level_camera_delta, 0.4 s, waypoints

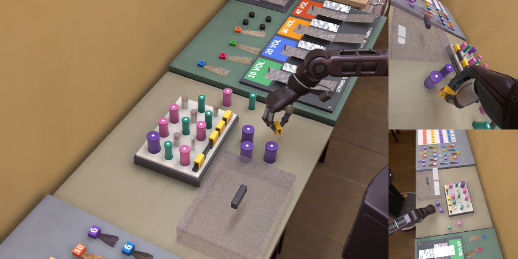R 222 965 1000, 1 100 -2, -97 0 -25, 11, tips 13 27 104, 20 51 105, 5 51 105, -9 34 50, -18 34 45. Base. Camera 1049, 0 70 71, 100 1 0

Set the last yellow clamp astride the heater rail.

R416474473494535501489t501512497i499494498m500494497r500501498l500501499 B500500500
